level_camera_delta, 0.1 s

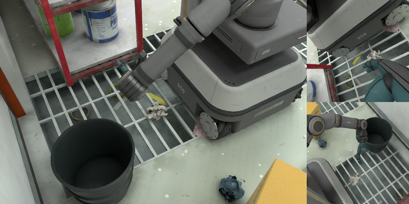R -74 662 678, -49 23 84, 58 81 12, 81, tips 13 -26 94, 18 105 94, 3 105 95. Camera 939, 0 77 64, 100 0 0

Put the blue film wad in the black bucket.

R531544441465512520500t500499500i500500500m500500500
